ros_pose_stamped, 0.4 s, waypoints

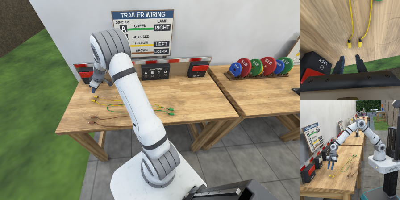R 705 67 88, 37 35 -86, -69 72 0, 32. Base. Head -37 49. Camera -13 104 656, 53 -39 -75, -60 -80 0
pose: {position: {x: 0.7051, y: 0.0669, z: 0.0877}, orientation: {x: -0.362, y: 0.895, z: 0.098, w: 0.244}}
gripper: {position: 0.0317}
base: {forward: 0.0000, left: 0.0000, turn_left: 0.000}
head: {pan: -0.638, tilt: 0.850}

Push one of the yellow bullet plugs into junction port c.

pose: {position: {x: 0.7141, y: 0.0756, z: 0.0162}, orientation: {x: -0.362, y: 0.895, z: 0.098, w: 0.244}}
